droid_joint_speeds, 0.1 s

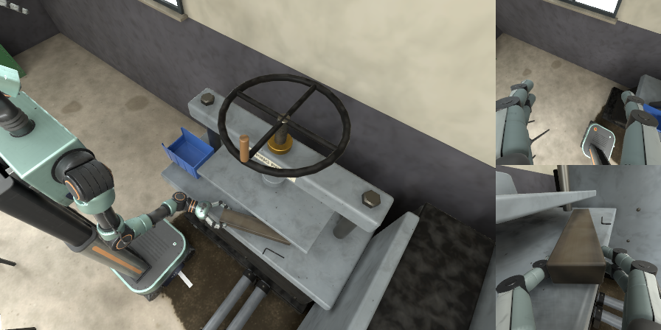R joints -18 2 82 93 63 23, 359 -457 23, 40 -89 -23, -91 -41 0, 64, tips 0 -42 145, 12 39 147, -12 39 146. L joints 53 125 114 -67 97 -54, 301 486 716, 57 29 -77, 41 -91 -4, 126, tips 0 75 145, 12 -74 147, -12 -74 147. Torso joints 868. Camera 66 -825 1247, 41 33 -85, 62 -78 0

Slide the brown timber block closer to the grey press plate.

[-0.31, 0.16, 0.14, -0.26, -0.44, 0.33, 0.61, 0.000, 0.000, 0.000, 0.000, 0.000, 0.000, 0.000, 0.000, 0.000, 0.01, 0.01, 0.00, 0.01, 0.00, 0.00, 0.00, 0.000, 0.000, 0.000, 0.000, 0.000, 0.000, 0.000, 0.000, 0.000, 0.000]
